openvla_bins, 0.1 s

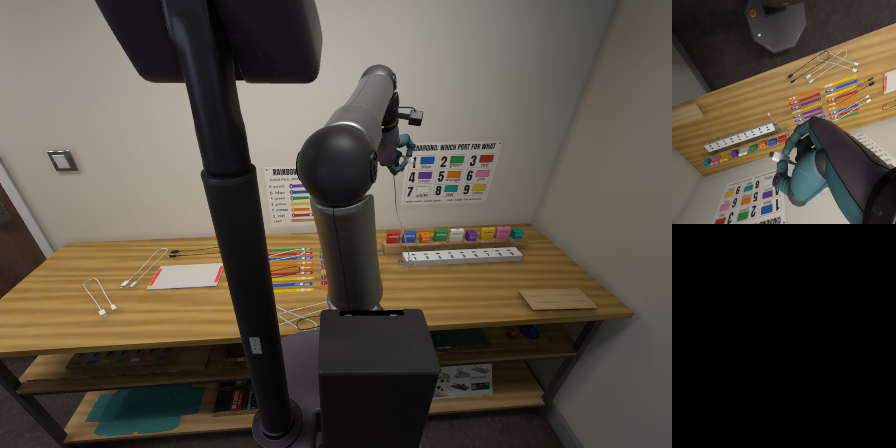R 192 -171 825, 69 8 72, -42 85 31, 2, tips 18 35 107, 18 58 108, 7 45 63, -10 43 56, -22 42 51. Base. Camera 823, 0 -85 -52

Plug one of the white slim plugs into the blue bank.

126 128 128 128 128 128 0 128 128 128 128 128 128 128 128 128 128 128 128 128 128 128 128 125 128
